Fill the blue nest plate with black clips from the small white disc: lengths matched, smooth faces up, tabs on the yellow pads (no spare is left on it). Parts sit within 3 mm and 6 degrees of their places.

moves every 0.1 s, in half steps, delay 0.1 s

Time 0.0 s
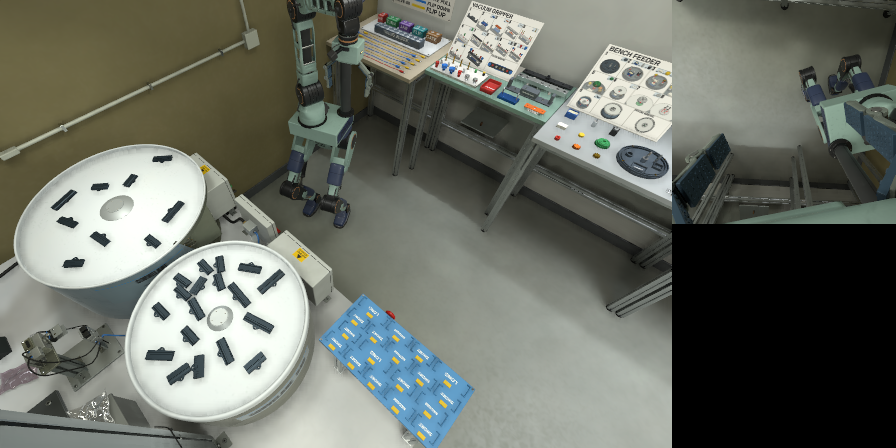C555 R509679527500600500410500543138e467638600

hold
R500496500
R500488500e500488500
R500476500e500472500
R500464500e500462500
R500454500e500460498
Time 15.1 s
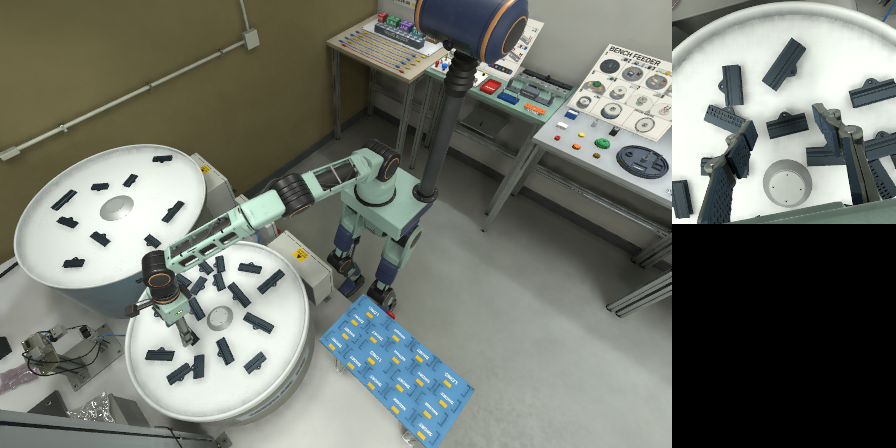C555 R379736326481596478426500567075e469656383

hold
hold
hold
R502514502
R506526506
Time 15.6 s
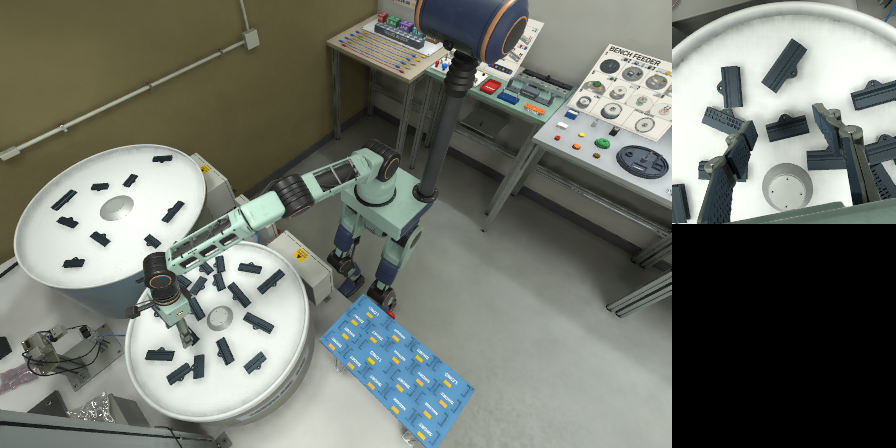C555 R379738326481596478426500567075e469657383

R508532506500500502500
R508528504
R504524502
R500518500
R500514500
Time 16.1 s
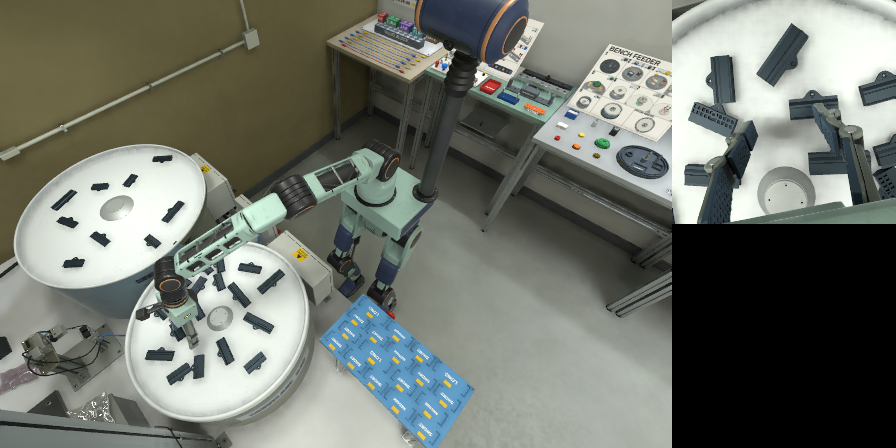C555 R380744327480595478426500567075e471657382

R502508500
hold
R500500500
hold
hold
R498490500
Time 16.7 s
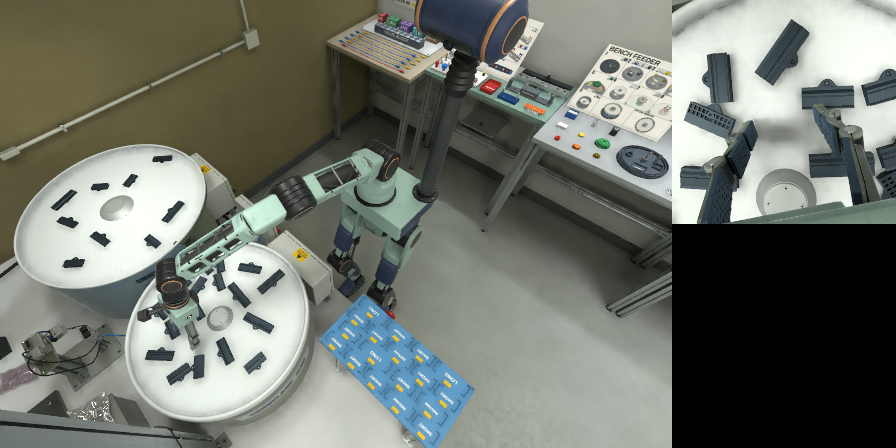C555 R381746327480595478426500567075e470657381

R498480498
R496468496
R496464494
R496464494
R498472498
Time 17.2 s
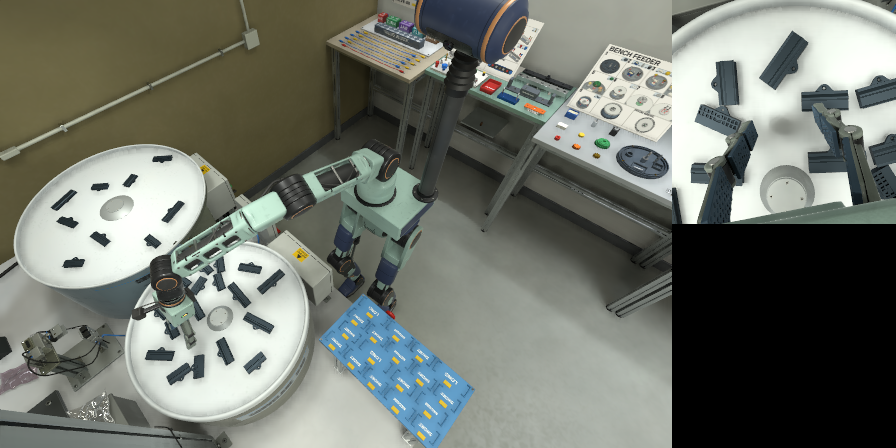C555 R380739326480595478426500567075e470656382

R498484500
hold
hold
hold
R496490510500498500495
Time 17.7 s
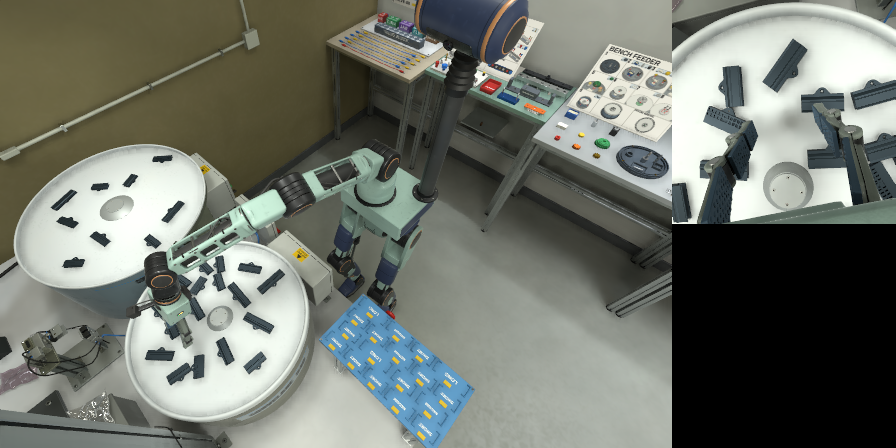C555 R380736326480595478426500567075e470656383

R491478524498498500500
R483474546496496502500e502466516
R478480565496494504500
R470488583496492504500
R464492599494492504500
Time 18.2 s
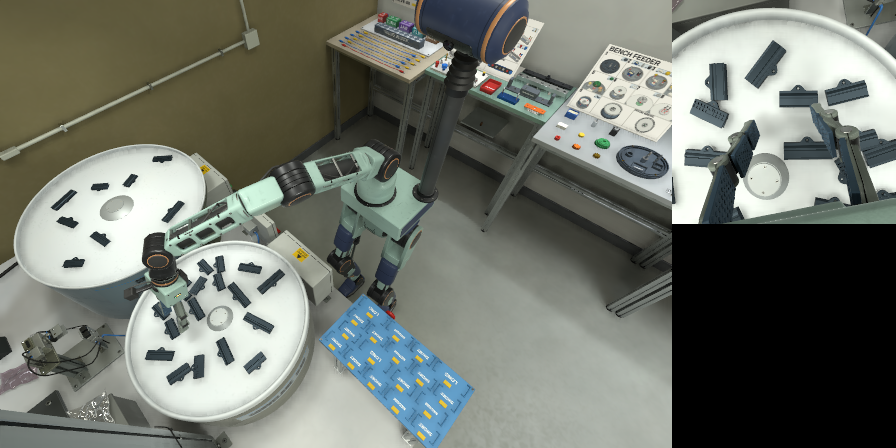C555 R375731337479594475423500564070e470649386

R463496607494490504500
R465502603494490502500
R468508589496492502500
R472512577496494502500
R479514559496496502500
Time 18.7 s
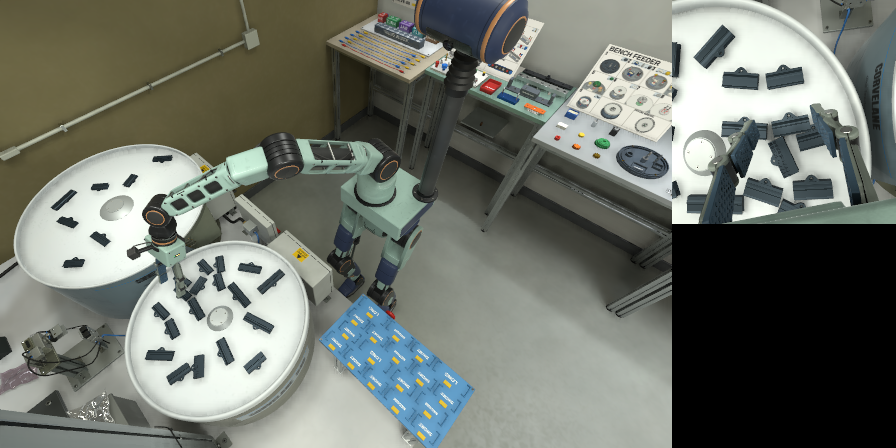C555 R366732363478592468418500557070e464641401

R485518544498496502500
R491518528
R494516514
R498510504500500500500
R500504500
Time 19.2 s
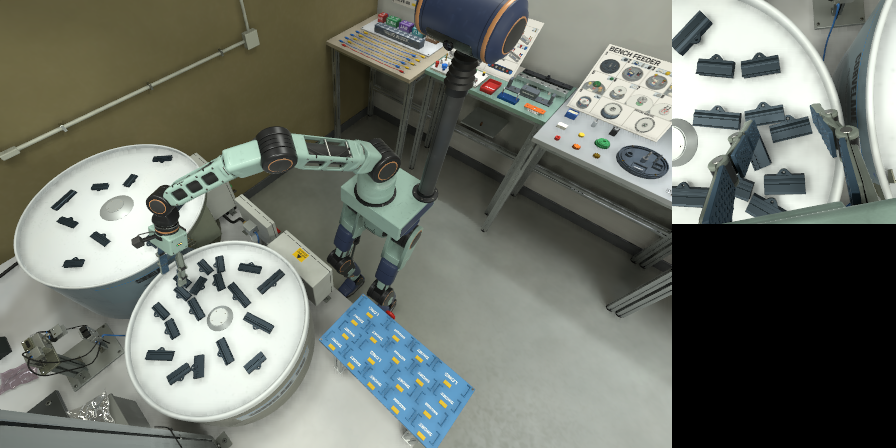C555 R363736372478592466417500555070e460641408

R500500500
hold
R500502500
R500514502
R500528504500500502500
R500534506
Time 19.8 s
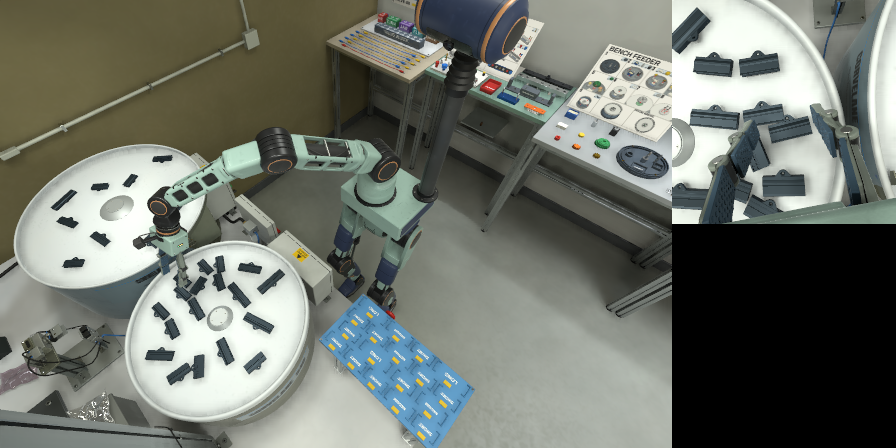C555 R363739373477591466417500555070e460643408

R502530506e496510496
R502526504e496510496
R500520500e496508498
R500514500e496506498
R500508500e498504498
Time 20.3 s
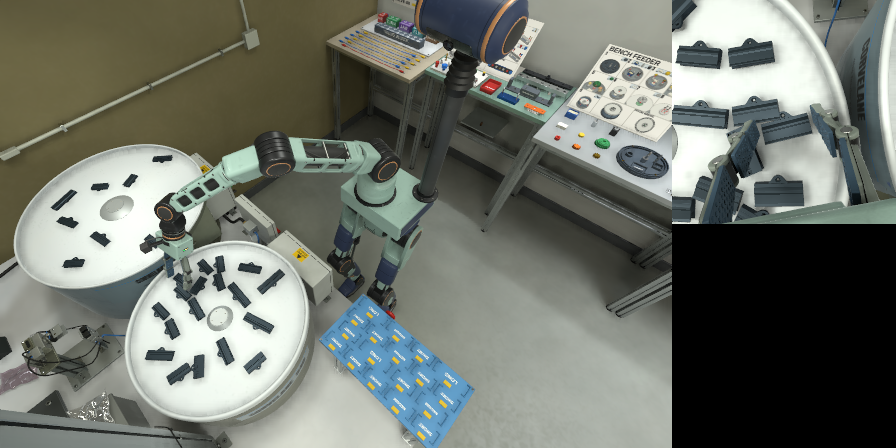C555 R363745373477591466417499555070e458645407

R500504500
hold
hold
R500500500498500500488
hold
R500500500500500500500
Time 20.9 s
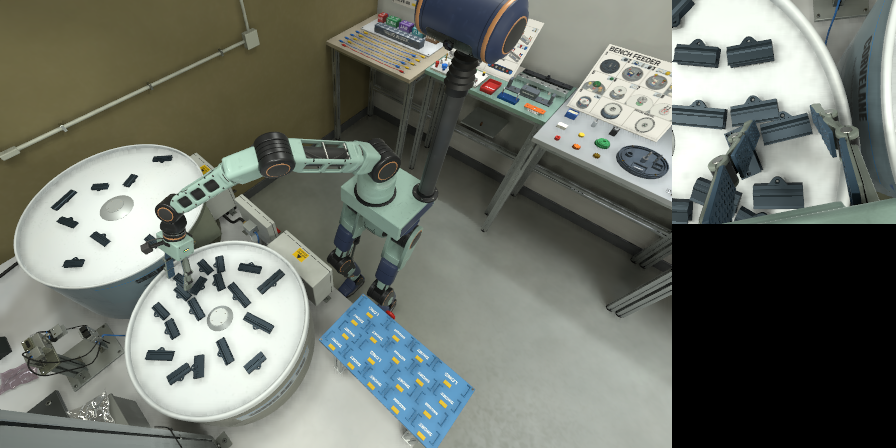C555 R363746373477591466417500555069e458645407

hold
hold
R502500504500500500495
R502500508
R502498512
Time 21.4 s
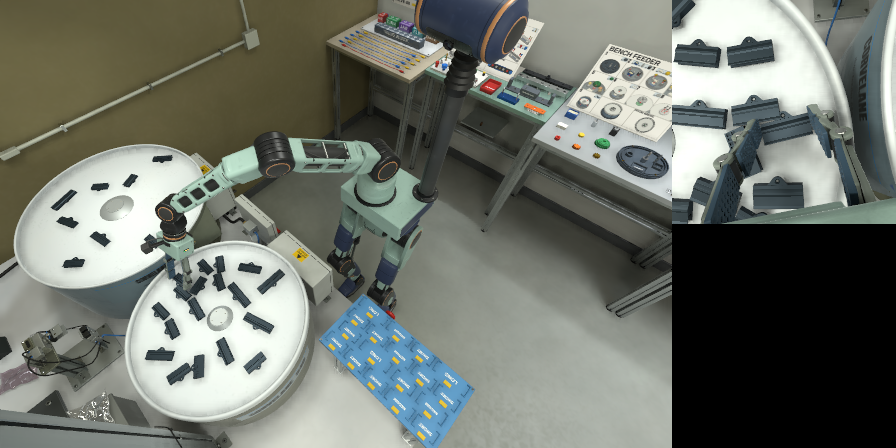C555 R363746374477591466417500555062e458644408

R502496514
R502490510
R502480504
R504468498
R512460492
